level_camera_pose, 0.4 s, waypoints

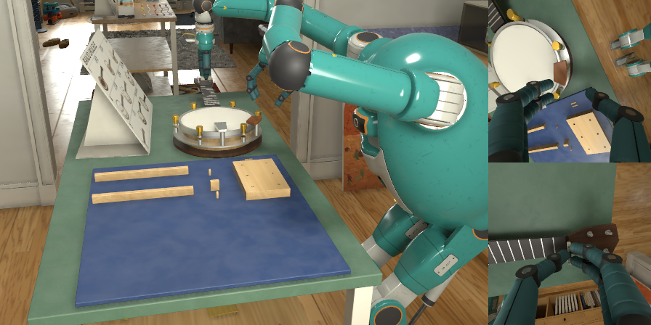R -128 463 1768, -1 99 12, -16 -12 98, 0, tips 0 -9 145, 12 8 146, -12 8 146. L 61 418 1360, -19 97 14, 91 23 -35, 48, tips 0 33 145, 12 -32 146, -12 -32 146. Base. Camera 568, 0 41 91, 100 0 0
R468616692499599512484488598000t500500500i500500500m500500500 L515604590481597514591523465048t500500500i500500500m500500500 B500500500

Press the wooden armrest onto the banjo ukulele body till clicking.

Rt500512494i500491496m500489495 L519601587472594521588533468048
